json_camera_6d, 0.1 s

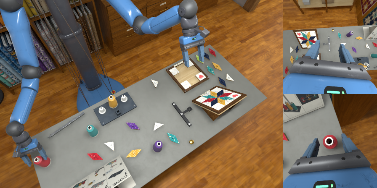R -574 366 958, 23 87 44, -92 34 -19, 74. L 244 -152 800, 26 85 47, -94 33 -8, 63. Base. Camera 2005, 1 -47 -88
{"right": {"position": [-0.574, 0.366, 0.958], "rotation": [0.319, 0.363, -0.876, -0.920, 0.341, -0.194], "gripper": 0.074}, "left": {"position": [0.244, -0.152, 0.800], "rotation": [0.221, 0.417, -0.881, -0.941, 0.330, -0.080], "gripper": 0.063}, "base": [0.000, 0.000, 0.000]}

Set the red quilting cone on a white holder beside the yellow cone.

{"right": {"position": [-0.574, 0.372, 0.969], "rotation": [0.319, 0.363, -0.876, -0.920, 0.341, -0.194], "gripper": 0.074}, "left": {"position": [0.244, -0.152, 0.800], "rotation": [0.221, 0.417, -0.881, -0.941, 0.330, -0.080], "gripper": 0.063}, "base": [0.000, 0.000, 0.000]}
